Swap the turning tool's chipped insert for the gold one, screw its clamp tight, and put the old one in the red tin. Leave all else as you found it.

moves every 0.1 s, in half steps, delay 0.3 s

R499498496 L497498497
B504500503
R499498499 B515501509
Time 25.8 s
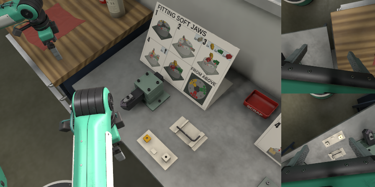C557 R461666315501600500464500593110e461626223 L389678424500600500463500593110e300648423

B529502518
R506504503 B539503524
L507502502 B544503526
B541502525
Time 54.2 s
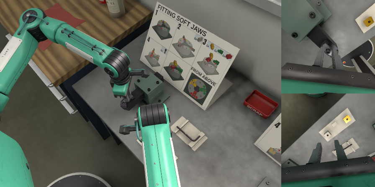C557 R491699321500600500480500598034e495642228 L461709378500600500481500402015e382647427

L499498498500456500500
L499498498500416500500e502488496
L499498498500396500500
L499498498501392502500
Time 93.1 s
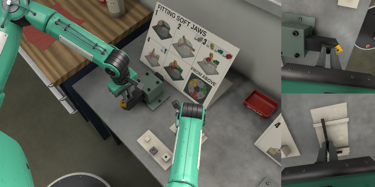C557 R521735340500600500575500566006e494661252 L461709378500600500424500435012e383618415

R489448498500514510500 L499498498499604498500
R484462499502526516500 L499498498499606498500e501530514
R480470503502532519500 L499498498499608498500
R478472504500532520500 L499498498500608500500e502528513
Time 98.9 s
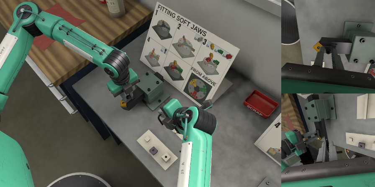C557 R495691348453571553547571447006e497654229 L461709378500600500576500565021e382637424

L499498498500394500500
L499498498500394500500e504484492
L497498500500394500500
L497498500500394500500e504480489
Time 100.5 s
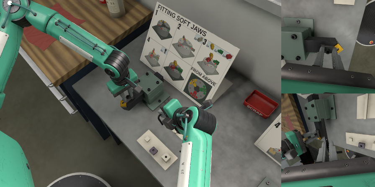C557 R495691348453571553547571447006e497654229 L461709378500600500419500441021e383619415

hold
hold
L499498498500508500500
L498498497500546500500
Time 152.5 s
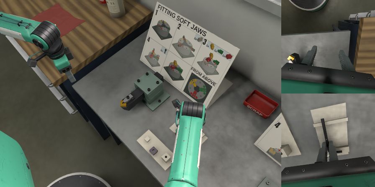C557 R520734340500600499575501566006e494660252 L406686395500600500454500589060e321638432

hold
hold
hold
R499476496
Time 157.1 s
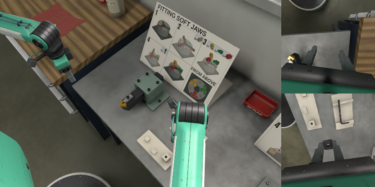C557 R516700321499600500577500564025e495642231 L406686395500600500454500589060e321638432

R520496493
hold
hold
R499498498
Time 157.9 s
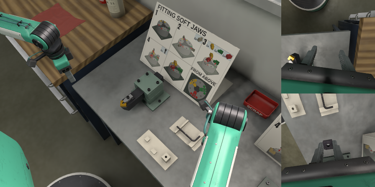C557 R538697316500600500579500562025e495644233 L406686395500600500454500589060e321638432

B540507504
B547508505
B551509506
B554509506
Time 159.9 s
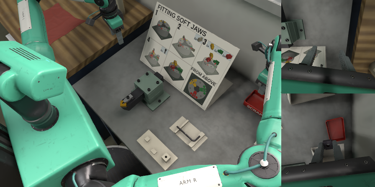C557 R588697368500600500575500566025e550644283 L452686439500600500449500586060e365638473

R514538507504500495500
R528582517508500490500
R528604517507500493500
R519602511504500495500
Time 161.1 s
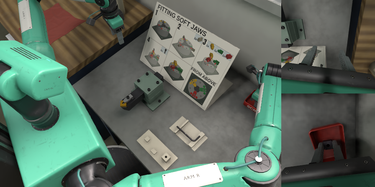C557 R595733373505600504575493566025e551662288 L452686440500600500449500586060e365638473

R498500497500500500510
R498500497500500500507
hold
hold
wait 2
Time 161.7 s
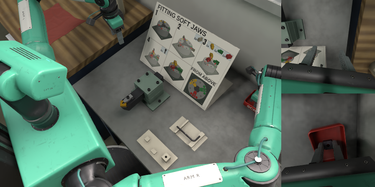C557 R595734373505600504575493566025e551663288 L452686440500600500449500586060e365638473

R499490498
R498460497
R496426493500500500528
R487412487e498450482
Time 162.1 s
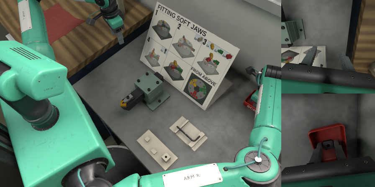C557 R595735373505600504575493566032e551663288 L452686440500600500449500586060e365638473

R478418481
R468426471
R460434462
R454438456
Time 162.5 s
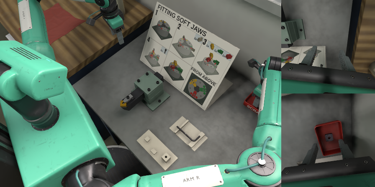C557 R594722371505600505575493566057e551656285 L452686440500600500449500586060e365638473

R450440454
R447440454
R451444456
R468466471
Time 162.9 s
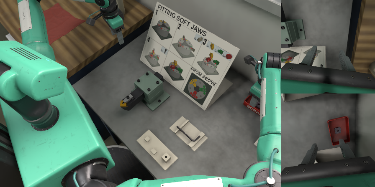C557 R584706363506600505575493566060e551648274 L452686440500600500449500586060e365638473

R488488489
hold
hold
hold
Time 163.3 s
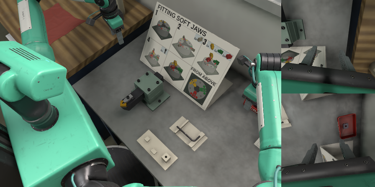C557 R576697356506600505575493566060e550642263 L452686440500600500449500586060e365638473

hold
hold
hold
hold
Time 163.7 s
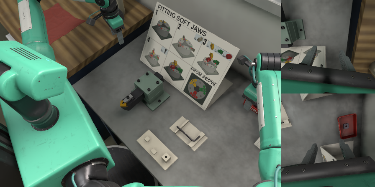C557 R576697356505600504575493566060e550642264 L452686440500600500449500586060e365638473

hold
hold
hold
hold
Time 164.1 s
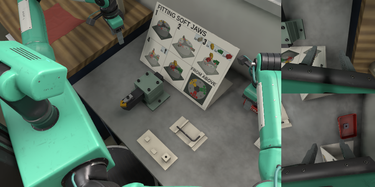C557 R576697356505600504575493566060e550642264 L452686440500600500449500586060e365638473

hold
hold
hold
hold
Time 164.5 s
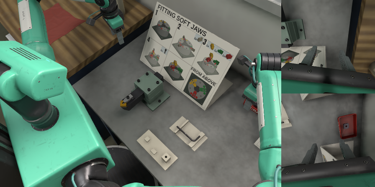C557 R576697356505600504575493566060e550642264 L452686440500600500449500586060e365638473

done
